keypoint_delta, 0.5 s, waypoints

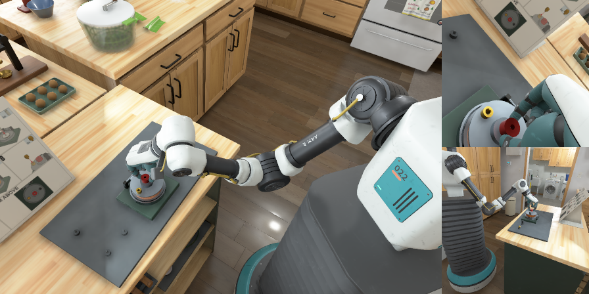R -173 699 453, 0 100 0, -98 0 20, 9, tips 16 30 124, 15 64 126, 7 45 70, -10 42 62, -22 40 56. Camera 798, 4 77 63, 100 -6 0

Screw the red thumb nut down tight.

R500500500496500500505499498t483502500i515498500m500500499r500500499l500500500
